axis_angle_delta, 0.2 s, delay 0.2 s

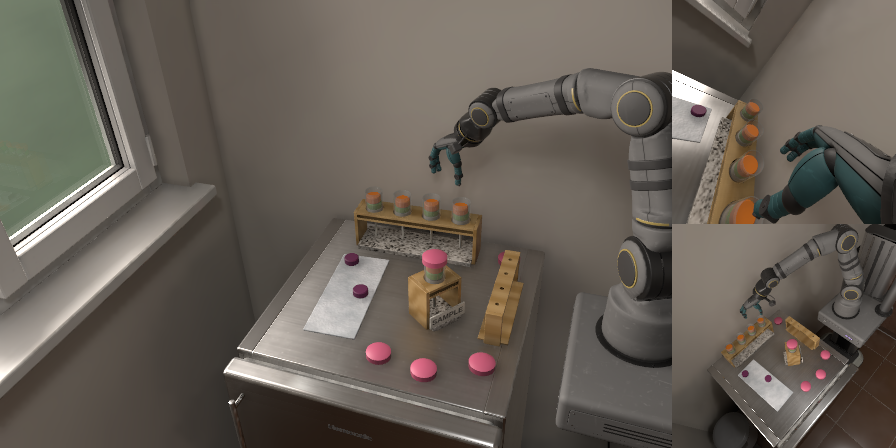R 481 -259 216, 1 0 -100, 82 -57 1, 61, tips 12 2 105, 18 76 105, 3 76 105. Base. Camera 177 933 906, 37 -75 -55, -92 -39 -8

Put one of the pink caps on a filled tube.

position: -9.9 0.0 -4.4; rotation: 0.22 0.25 -0.94 1.7; thumb: 0.0 0.0 0.0; index: 0.0 0.0 0.0; middle: 0.0 0.0 0.0
base: 0.0 0.0 0.0
